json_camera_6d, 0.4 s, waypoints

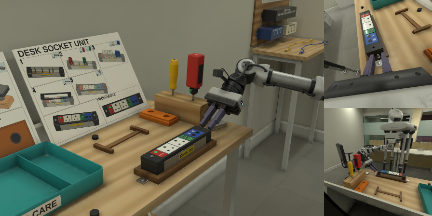R 135 49 1098, -59 74 -34, -71 -26 66, 19. Base. Camera 1281, 1 -94 -35
{"arm": {"position": [0.135, 0.049, 1.098], "rotation": [-0.399, -0.622, -0.674, -0.706, -0.261, 0.659], "gripper": 0.019}, "base": [0.000, 0.000, 0.000]}

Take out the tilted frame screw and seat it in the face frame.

{"arm": {"position": [0.128, 0.070, 1.099], "rotation": [-0.376, -0.613, -0.694, -0.746, -0.244, 0.620], "gripper": 0.015}, "base": [0.000, 0.000, 0.000]}
